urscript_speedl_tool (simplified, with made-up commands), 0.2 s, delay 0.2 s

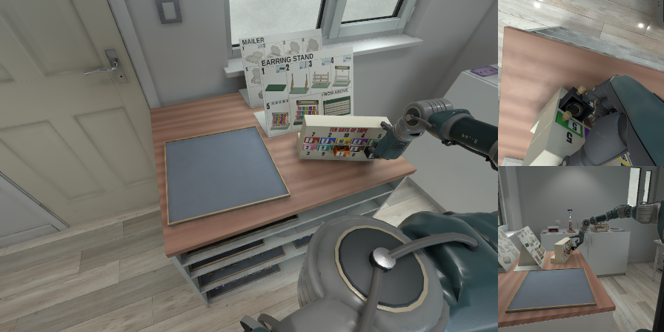R 437 489 553, 4 49 87, -3 87 -49, 67, tips 15 -10 124, 15 100 126, 7 43 74, -10 40 66, -22 39 59. Base. Head -50 48. Camera 1426, 0 74 67, 100 0 0

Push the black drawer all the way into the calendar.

speedl(in_tool([0.000, -0.003, 0.006, 0.12, 0.01, -0.01]), a=5)
rq_move(121)
set_thumb([0.000, 0.000, 0.000])
set_index([0.000, 0.000, 0.000])
set_middle([0.000, 0.000, 0.000])
set_ring([0.000, 0.000, 0.000])
set_little([0.000, 0.000, 0.000])
set_base([0.000, 0.000, 0.00])
set_head([0.00, 0.00])
